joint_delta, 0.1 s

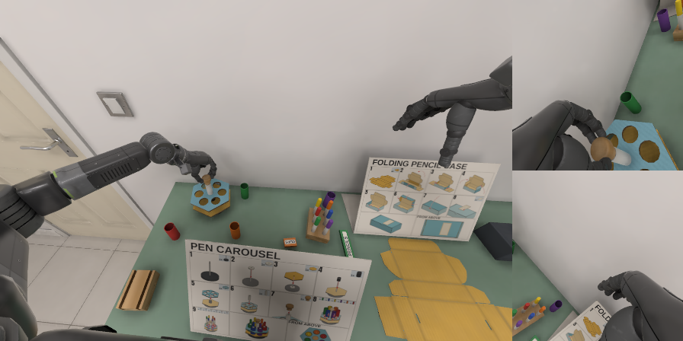R joints 88 70 -51 117 87 -92 30, 404 -301 459, 0 0 -100, 97 26 0, 96, tips 15 -12 123, 21 106 124, 4 106 125, -13 107 122, -28 104 102. L joints 65 56 -75 96 76 -49 -1, 513 234 174, 0 0 -100, -78 63 0, 24, tips 15 -28 124, 24 -66 125, 6 -67 125, -10 -42 57, -22 -41 52. Torso joints 397. Base. Head 5 46. Camera 70 6 690, 69 6 -72, 9 -100 0

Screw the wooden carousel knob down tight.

R500499500499499500500500t500500500r500500500 L497496500488516504469485t502473490i498512496m500513496r500500499l500499499 B500500500 E500500
